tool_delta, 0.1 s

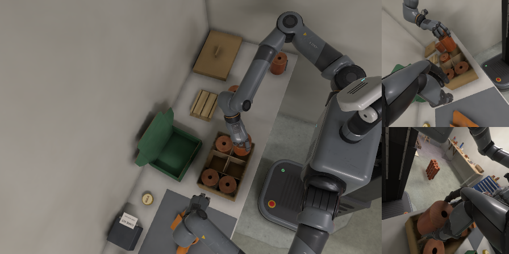R 39 1236 426, 0 100 -2, 26 -2 -97, 50, tips 17 2 124, 28 91 125, 6 45 64, -14 42 56. L -126 1225 142, 0 100 1, -24 1 -97, 26, tips 16 -25 124, 25 -68 125, 6 -68 125, -13 -40 67. Base. Camera 1468, -13 92 37, 99 14 0

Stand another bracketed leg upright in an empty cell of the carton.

R496503506500499501485t503520500i498479499m500500500r500500500 L500500500t500500500i500500500m500500500r500500500 B500500500
